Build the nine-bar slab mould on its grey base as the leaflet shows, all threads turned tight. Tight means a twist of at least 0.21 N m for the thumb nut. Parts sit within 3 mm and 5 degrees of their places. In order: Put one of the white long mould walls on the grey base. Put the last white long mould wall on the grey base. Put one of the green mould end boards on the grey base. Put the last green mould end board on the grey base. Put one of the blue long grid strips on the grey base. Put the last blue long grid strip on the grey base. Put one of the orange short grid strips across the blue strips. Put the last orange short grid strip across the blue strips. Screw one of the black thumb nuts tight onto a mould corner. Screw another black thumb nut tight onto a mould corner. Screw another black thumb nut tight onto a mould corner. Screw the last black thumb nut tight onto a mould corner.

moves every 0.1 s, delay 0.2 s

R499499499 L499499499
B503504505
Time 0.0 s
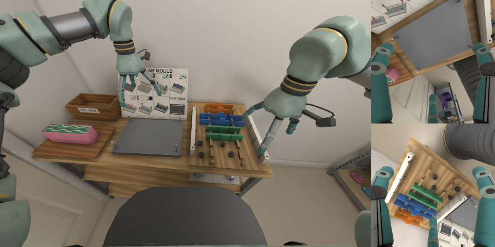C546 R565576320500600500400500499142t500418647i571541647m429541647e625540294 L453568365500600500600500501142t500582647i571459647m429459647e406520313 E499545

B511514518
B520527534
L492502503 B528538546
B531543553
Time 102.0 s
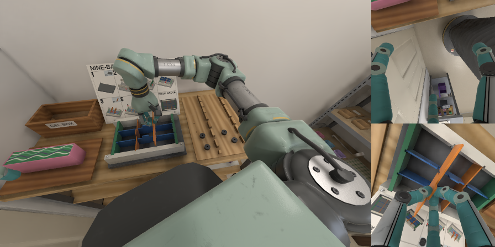C551 R464602341504600499402504481000t500490647i506505646m494505646e530554354 L399561264500600500588500547142t500582647i571459647m429459647e364524207 E472550

R501506500
hold
hold
hold
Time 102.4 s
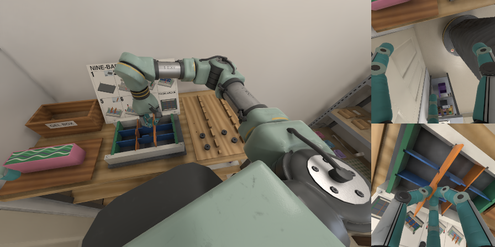C551 R464605342504600499402504481000t500490647i506505646m494505646e530556354 L399561264500600500588500547142t500582647i571459647m429459647e364524207 E472550

R502499499
hold
R502499499
R502504499
R501511499
R501518500
R501521500
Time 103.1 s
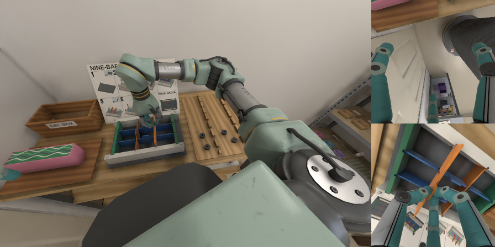C551 R464605341504600499402504481000t500490647i506505646m494505646e531556354 L399561264500600500588500547142t500582647i571459647m429459647e364524207 E472550

R501522500500499500500
R502520499
R502514499
R502507499500500500500
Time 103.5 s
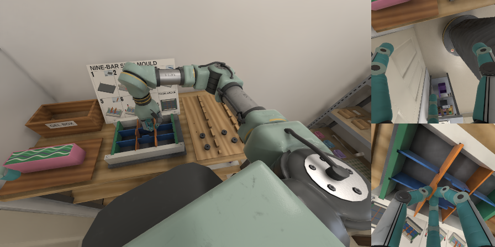C551 R464612342504600499402504481000t500490647i506505646m494505646e531561354 L399561264500600500588500547142t500582647i571459647m429459647e364524207 E472550

hold
hold
Rt500512494i487491492m513491491
R501498500t500505498i495496497m505496497
R501497500t500499500i501500500m499500500
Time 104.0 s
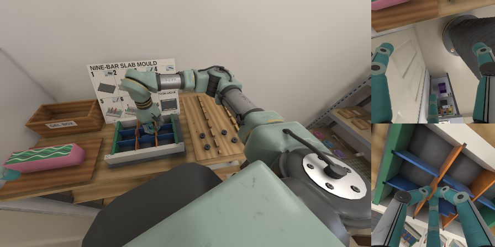C551 R464616341505600499402504480001t500490647i506505646m494505646e531563354 L399561264500600500588500547142t500582647i571459647m429459647e364524208 E472550

R502495500t500498500i502501500m498501500
R506487500500498500500t500497499i503501499m498501499
R513477500500494500500t500496499i503502499m497502499
R530473501499484501500t500490500i511505500m489505500
R547476502499474501500t500483500i520509500m479509499
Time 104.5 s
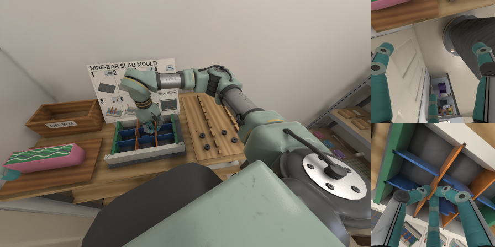C551 R465615341505600499402504480006t500488647i508507646m492507647e531562354 L399561264500600500588500547142t500582647i571459647m429459647e364524207 E472550

R561485504499466501500t500482500i521509500m478509499
R567493504499462501500i513506501m487506500
R569497504498460501500
R570499504498460501500m500500501
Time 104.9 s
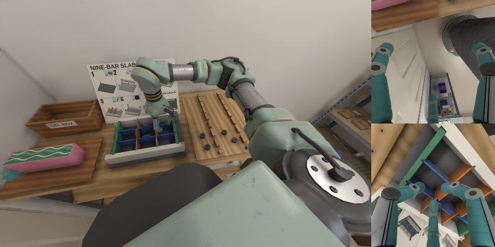C551 R477607342504600500410503457041t500471647i524515646m475515646e544556356 L400561264500600500588500547142t500582647i571459647m429459647e364524208 E472550

R570499504499460501500
R570499503499460501500
R570499503499460501500
R569499503499460501500
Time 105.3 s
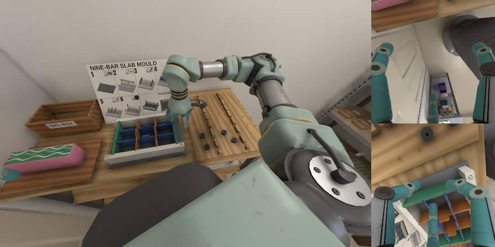C551 R499607344502600499437501422053t500466647i530517647m470517647e567552353 L399561264500600500588500547142t500582647i571459647m429459647e364524207 E472550

R569499504500460500500
R569499504500459501500
R569501504500459500500
R567505503500460501500
